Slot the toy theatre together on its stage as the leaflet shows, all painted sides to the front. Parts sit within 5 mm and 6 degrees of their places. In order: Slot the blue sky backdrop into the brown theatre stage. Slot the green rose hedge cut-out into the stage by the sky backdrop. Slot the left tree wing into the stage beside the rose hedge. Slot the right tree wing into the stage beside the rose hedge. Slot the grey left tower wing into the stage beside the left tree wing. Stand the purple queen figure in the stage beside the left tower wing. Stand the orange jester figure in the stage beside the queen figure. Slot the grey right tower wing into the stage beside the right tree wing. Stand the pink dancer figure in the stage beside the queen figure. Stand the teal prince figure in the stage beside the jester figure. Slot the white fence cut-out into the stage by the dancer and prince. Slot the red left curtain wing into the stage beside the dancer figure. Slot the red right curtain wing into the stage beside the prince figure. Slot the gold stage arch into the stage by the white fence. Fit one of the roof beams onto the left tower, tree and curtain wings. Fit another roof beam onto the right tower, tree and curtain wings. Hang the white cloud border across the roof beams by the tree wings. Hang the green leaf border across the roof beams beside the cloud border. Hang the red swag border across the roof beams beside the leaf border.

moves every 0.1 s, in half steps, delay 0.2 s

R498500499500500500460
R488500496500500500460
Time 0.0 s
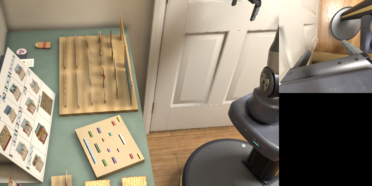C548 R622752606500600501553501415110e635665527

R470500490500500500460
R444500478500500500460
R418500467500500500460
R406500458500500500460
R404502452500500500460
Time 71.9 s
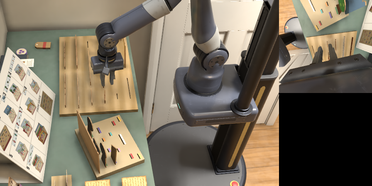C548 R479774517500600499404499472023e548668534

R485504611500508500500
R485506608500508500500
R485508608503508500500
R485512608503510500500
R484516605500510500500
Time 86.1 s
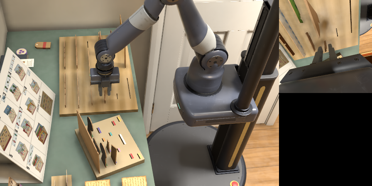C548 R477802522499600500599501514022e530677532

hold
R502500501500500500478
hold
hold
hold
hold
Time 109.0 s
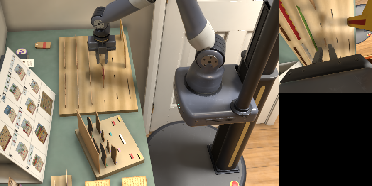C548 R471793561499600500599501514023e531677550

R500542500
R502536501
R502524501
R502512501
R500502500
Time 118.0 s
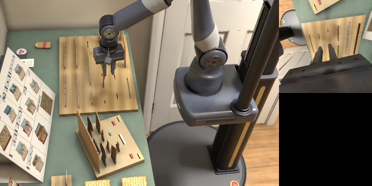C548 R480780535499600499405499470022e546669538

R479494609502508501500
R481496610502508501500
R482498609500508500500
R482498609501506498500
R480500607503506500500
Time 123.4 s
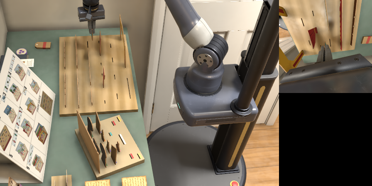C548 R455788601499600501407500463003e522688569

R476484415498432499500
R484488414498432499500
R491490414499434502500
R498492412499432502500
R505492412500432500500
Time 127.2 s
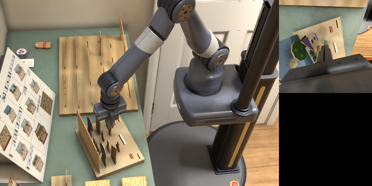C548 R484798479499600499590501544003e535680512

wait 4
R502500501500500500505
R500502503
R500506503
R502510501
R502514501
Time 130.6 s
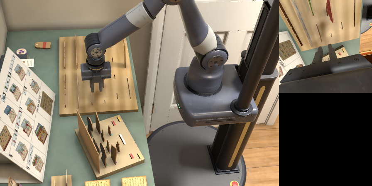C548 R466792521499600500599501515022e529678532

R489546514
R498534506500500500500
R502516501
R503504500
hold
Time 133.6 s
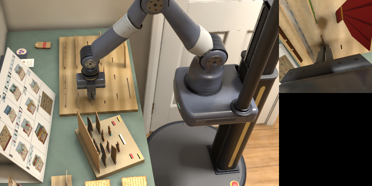C548 R463810524500600500599500514003e517687532

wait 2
R503484500
R504468498
R513448490499506502500
R520436480499514502500
R527444470500536500500
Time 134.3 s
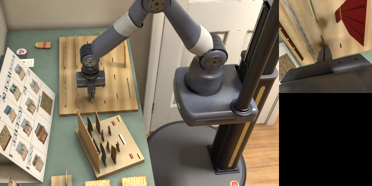C548 R463806524500600500599500513002e522684532

R533462465500558497500
R533476465498568499500
R531480465500570500500
R531486465500570500500
R531488465500572500500
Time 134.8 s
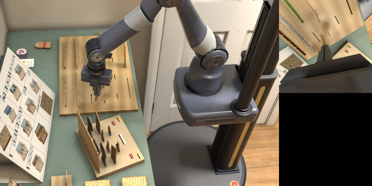C548 R470795516499600500597501474002e530678530

R531490465500572500500
R528490466500572500500
R529492464500572500500
R529494464500572500500
R526494465499572502500
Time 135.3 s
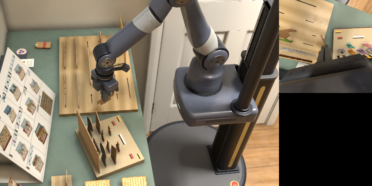C548 R478792506499600500559501420002e536674526

R525494463497572500500
R525496463498570499500
R524498461500570500500
R522500459500572500500
R520500460500572500500
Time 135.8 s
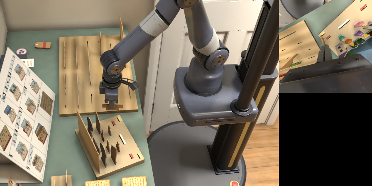C548 R486790496500600500496500400002e541673523

R520502460499572502500
R520506460499572502500
R518512459500572500500
R516518457498568499500
R518536459497550500500
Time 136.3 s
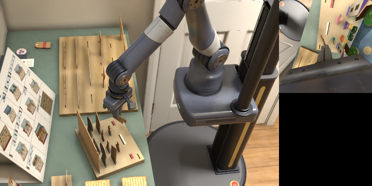C548 R492792483499600500429500429002e542674516

R516554465499530502500
R510552480500514500500
R504538495
R502518501
hold
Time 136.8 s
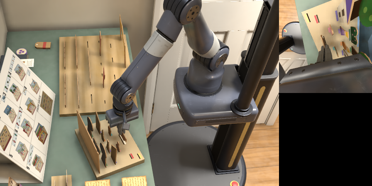C548 R495803474500600500410500456002e537680508

hold
hold
hold
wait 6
R499502502500500500505
R499504502500498500500
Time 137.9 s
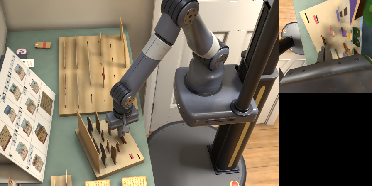C548 R495804474500600500410500456002e537680508

R499506502
R499508502
R500514503
R502516501500500500505
R502518501
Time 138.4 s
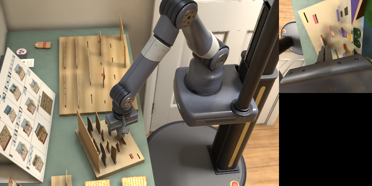C548 R495807474500600500411500455003e536681507

R500514503
R500506503
hold
hold
R500498503500500500514
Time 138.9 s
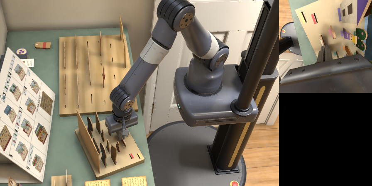C548 R495810474500600500411500455002e534683506

hold
hold
R502494501
R500480503
R497464510499500502506
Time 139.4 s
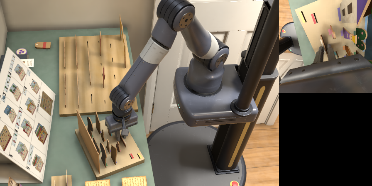C548 R495809474500600500411500455016e534683506

R491444528499502502500
R488430550500504500500
R483430567500508500500
R479438576500510500500
R475444584501512498500
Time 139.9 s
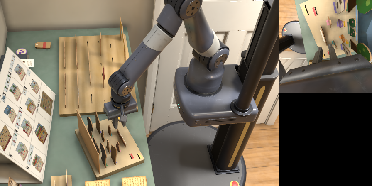C548 R493796482499600499410499457022e540676513

R475450588501514498500
R475456591502514501500
R477458592502514501500
R475462591500514500500
R474464593500514500500
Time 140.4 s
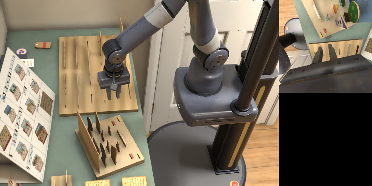C548 R485781508499600500405499470022e547669530

R473468594502514501500
R472472596502514501500
R474482593501512498500
R475494588501512498500
R482516569
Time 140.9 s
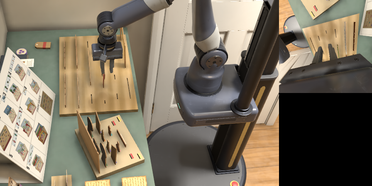C548 R478773531499600499402499482022e548668537

R488534546
R493538522
R500530507
R502516501
hold
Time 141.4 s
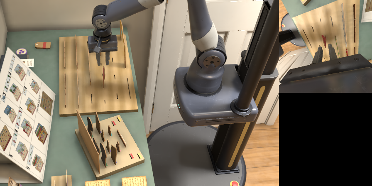C548 R474780544500600500401500486022e542670542

hold
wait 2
R503500500500502500500
R501500498
hold
hold
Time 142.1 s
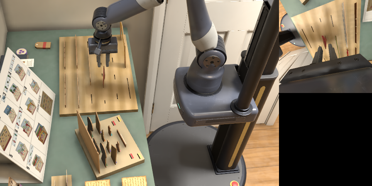C548 R474781544500600500401500486022e541671542

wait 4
R502512501499500502500
R502524501
R502538501
R502544501
R502540501
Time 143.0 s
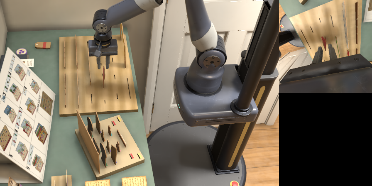C548 R474785544499600500401499486022e539672543

R500526500
R500512500
R502502501
hold
R502498501500500500478
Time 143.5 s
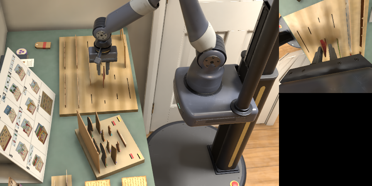C548 R474793544499600500401499486022e534674543

hold
hold
hold
hold
hold
hold
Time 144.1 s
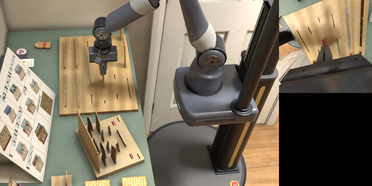C548 R474792544499600500401499486003e534674543

hold
R502486501
R501470498
R506450485500496500500
R512440467500490500500
R517446450500470500500
R520460443500448500500
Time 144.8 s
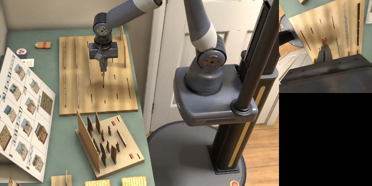C548 R475783541499600500401499483002e541671541

R521474441500436500500
R519482444500434500500
R518486446500432500500
R519488447498432499500
R519490447498432499500
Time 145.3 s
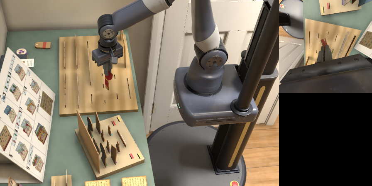C548 R480776526499600500422499437002e548668537

R519492447500432500500
R519492447500432500500
R519492447500430500500
R516494447500430500500
R516496447498430499500
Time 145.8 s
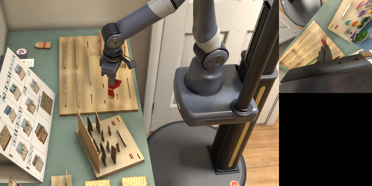C548 R485774511499600500477500403002e551667533

R519496447498432499500
R519496447500432500500
R519496447500430500500
R518498449500432500500
R518498449498432499500
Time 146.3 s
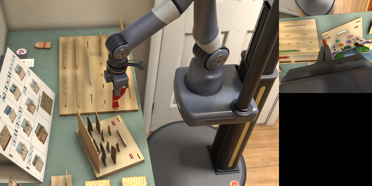C548 R491773495499600500548501412002e553667528

R519498447498432499500
R519500447500432500500
R519502447499432502500
R519502447499430502500
R518502449500430500500
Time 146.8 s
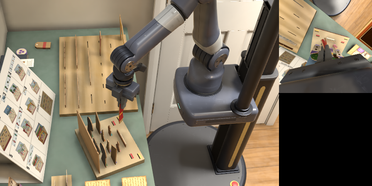C548 R495773482499600500588501453002e553668523

R519506447500432500500
R519508447498432499500
R520512445498432499500
R522520444500436500500
R520536445500454500500
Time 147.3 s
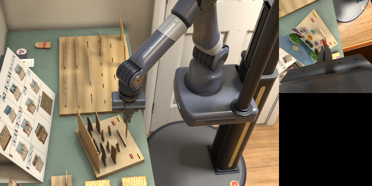C548 R501775465499600499597501523002e552670515

R519550454500476500500
R510546473
R503536492
R500518503
hold
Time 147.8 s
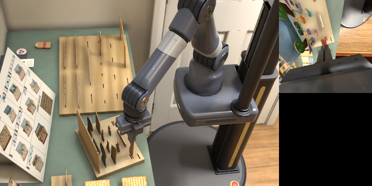C548 R505786455499600500590501544002e549675506

R500498503
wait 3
R500498503
hold
hold
R500498503
hold
hold
R502500501500500500505
R502502501
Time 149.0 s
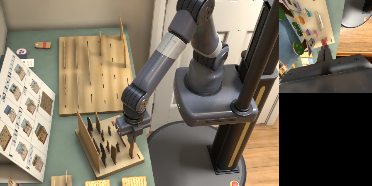C548 R505787455499600500590501544002e548675506

R502506501
R500510503
R500514503
R500516503
R502514501
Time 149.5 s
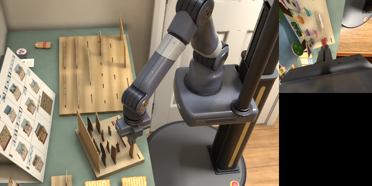C548 R505789455499600500590501544003e548676504

R502512501
R500506503
hold
R500500503499500502505
hold
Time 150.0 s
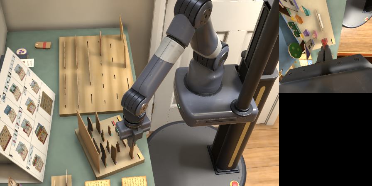C548 R505792455499600500590501544003e547677503

hold
hold
R500498503500500500513
hold
R499496502
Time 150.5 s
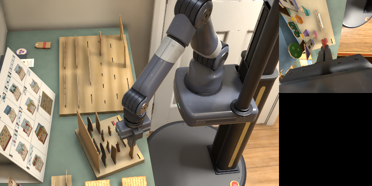C548 R505792455499600499590501544011e547677504

R500494500
R502478501
R501460506500500500507
R495444526
R489438549
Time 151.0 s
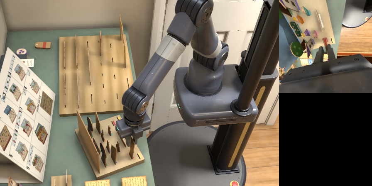C548 R505787455499600499590501544023e549675506

R481444576498502499500
R476456594500504500500
R474466603500506500500
R474474605500508500500
R473480607501508498500
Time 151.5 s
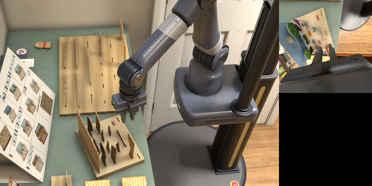C548 R500775473499600499591502542023e553669518

R473484607503508500500
R473488607502508501500
R473488607500508500500
R472490609500508500500
R472492609502508501500
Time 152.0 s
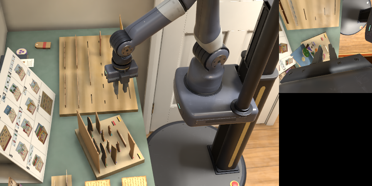C548 R492770502499600499594501535023e557666531

R472494609502508501500
R472494609503508500500
R472496609503508500500
R472496609500508500500
R470498607500508500500
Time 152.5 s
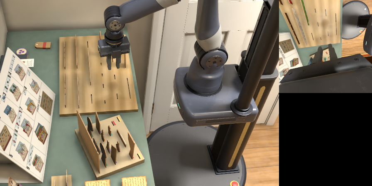C548 R484768531499600499596501528023e557665538

R470500607502508501500
R471502610502508501500
R471502610503508500500
R470504607503508500500
R472508606502508501500
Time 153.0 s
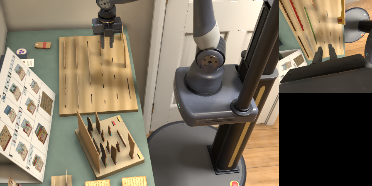C548 R476768561499600499598501520023e550667546

R474516605500508500500
R475524601500506500500
R477536585
R482544564
R491542536
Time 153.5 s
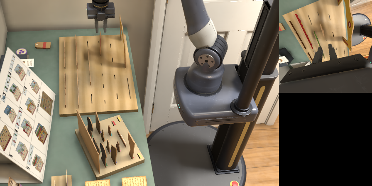C548 R468772589499600499599501514023e539674558

R499534512
R501520498
hold
hold
hold
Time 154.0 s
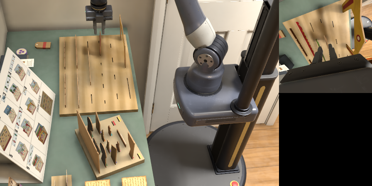C548 R466781596499600499599501514023e532679564

hold
hold
R502500497
hold
hold
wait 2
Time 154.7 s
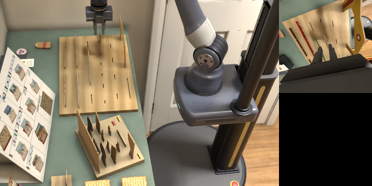C548 R466781595499600499599501514023e532679564

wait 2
R502510501
R503524502
R503538500
R503544500
R501536498
R503526500
R501512498
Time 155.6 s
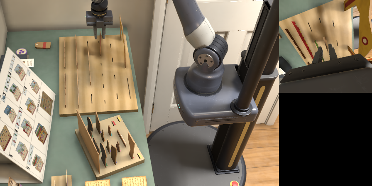C548 R467789595499600499599501514023e529681566

hold
hold
R502498501502500501478
hold
hold
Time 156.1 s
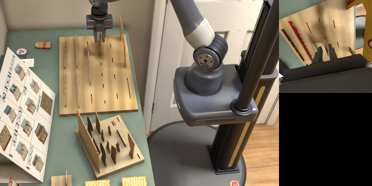C548 R467792595499600500599501514023e528683566

hold
hold
hold
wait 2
R500486500
R502470497
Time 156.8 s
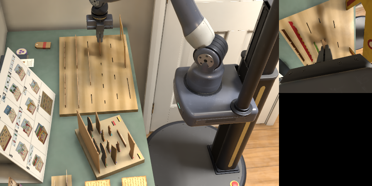C548 R467792595499600500599501514002e528682566

R505452484500502500500
R508442466500508500500
R513446442500526500500
R517458423498546499500
R517470420498560499500
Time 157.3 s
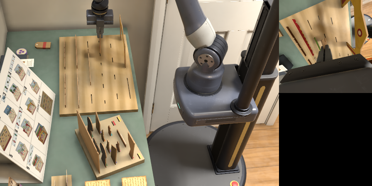C548 R468782590499600500600501509002e533678563

R515478422498566499500
R514484423500568500500
R516486425500568500500
R516490425498568499500
R514492423498568499500
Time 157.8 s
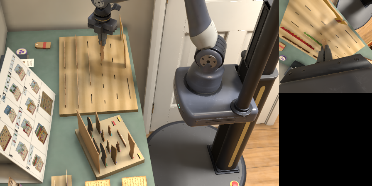C548 R473775567499600500585501447002e543671550

R511492424500568500500
R514492423500570500500
R513494425497570500500
R513496425497570500500
R513498425500568500500
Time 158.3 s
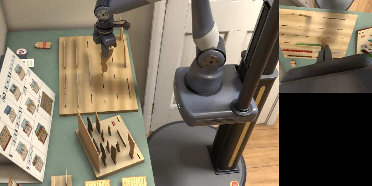C548 R476773545499600500536500407002e547668543

R514498423500568500500
R513498425498568499500
R513500425497568500500
R513502425499570502500
R515502426500570500500
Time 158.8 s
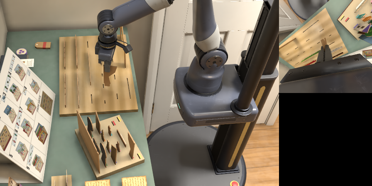C548 R480773525499600500473500404002e550667536

R516506425498568499500
R516510425498568499500
R517514423500566500500
R517522420499560502500
R514538433497540500500
